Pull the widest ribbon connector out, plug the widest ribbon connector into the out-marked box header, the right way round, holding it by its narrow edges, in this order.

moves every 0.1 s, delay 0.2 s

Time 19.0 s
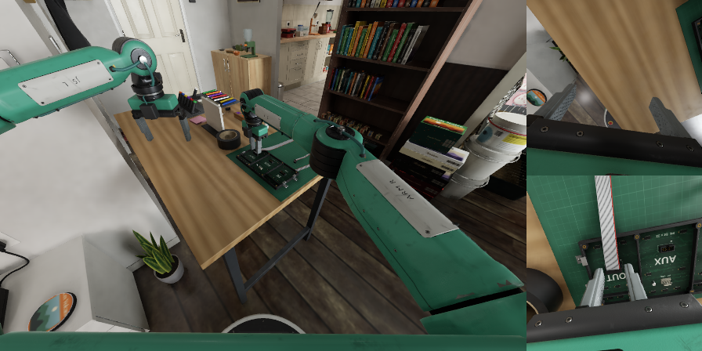C543 R492613410503600501565499424031e540556329 L427573369501600499600499499110e367533299

hold
hold
R502499498500500500488
hold
R501499497
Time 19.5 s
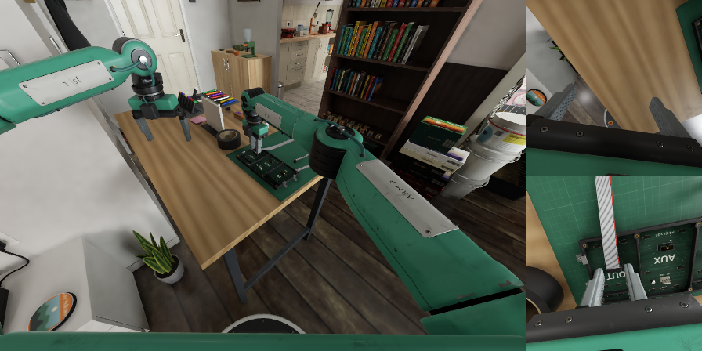C543 R492612410501600500565499424031e540556329 L427573369501600499600499499110e367533299

hold
hold
R502503498
R502507498
R501508497
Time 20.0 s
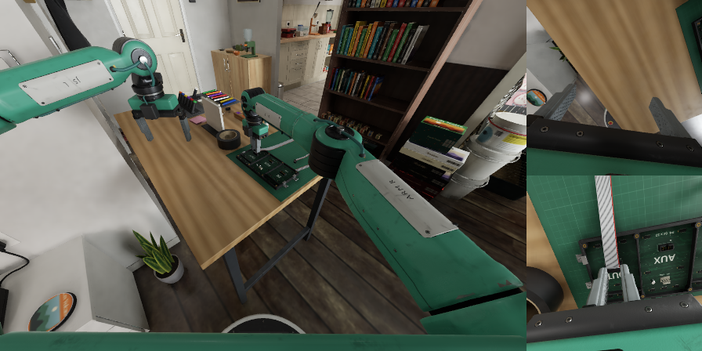C543 R492612410501600500565499424019e540556329 L427573369501600499600499499110e367533299

R501509497
R501512497
R501514497
hold
R501512497
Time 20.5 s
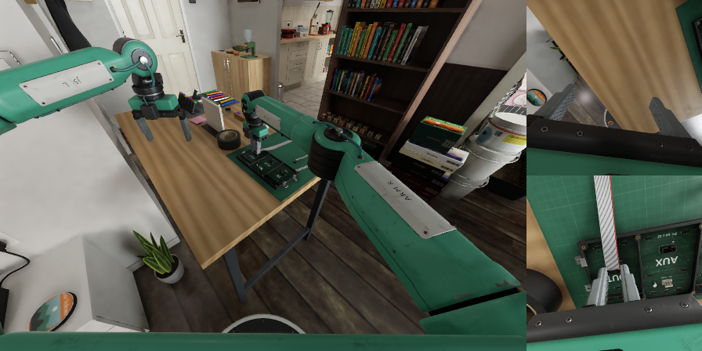C543 R492615410501600500565500424019e539557329 L427573369501600499600499499110e367533299

hold
hold
R501503497
R501494497499500500521
R501485497
R501475497
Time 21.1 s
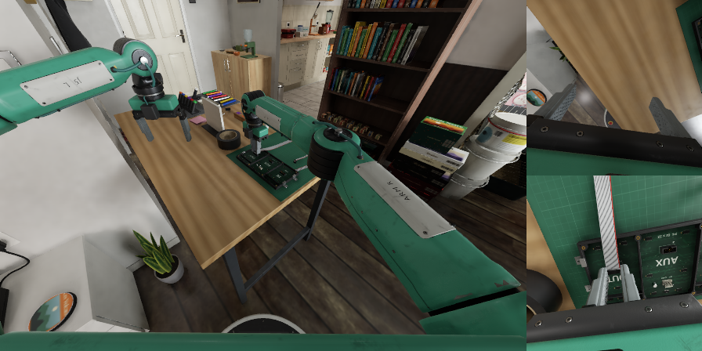C543 R492614410501600500565499424020e539557329 L427573369501600499600499499110e367533299

R501466497
R501461497
R502463497
R502467497
R502475497
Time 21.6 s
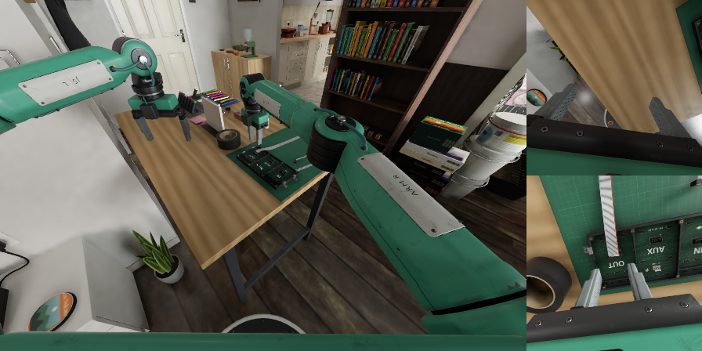C543 R492599410501600500565499424040e538550328 L427573369501600499600499499110e367533299

R501482496
R502491497
R502497496
hold
hold
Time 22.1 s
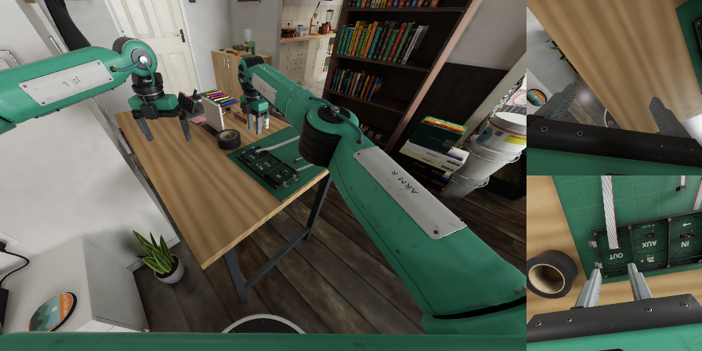C543 R492590410501600500565499424040e532544326 L427573369501600499600499499110e367533299

hold
hold
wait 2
R502500496
hold
R502499496
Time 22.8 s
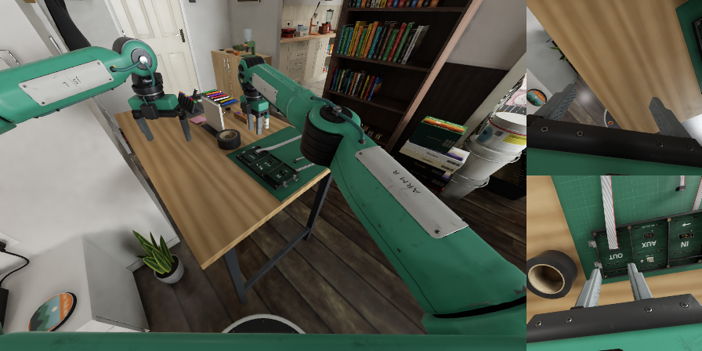C543 R492590410501600500565499424040e533544326 L427573369501600499600499499110e367533299

hold
hold
hold
hold
hold
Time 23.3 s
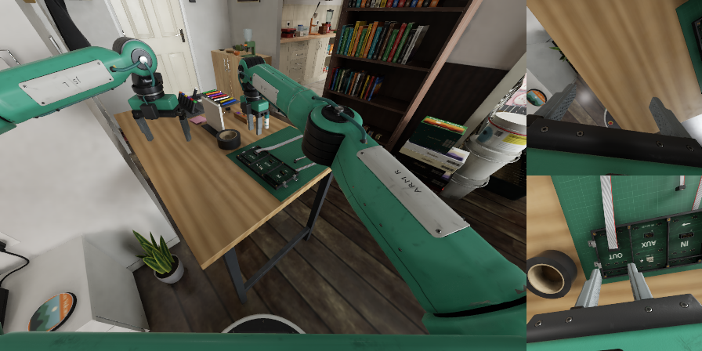C543 R492590410501600500565499424040e534544326 L427573369501600499600499499110e367533299

hold
hold
hold
hold
hold
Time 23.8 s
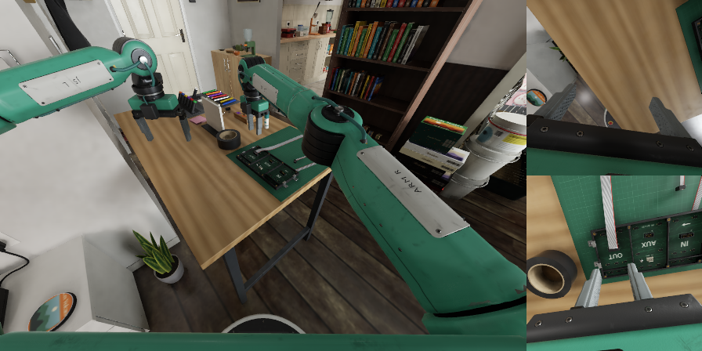C543 R492590410501600500565499424040e534544326 L427573369501600499600499499110e367533299

done
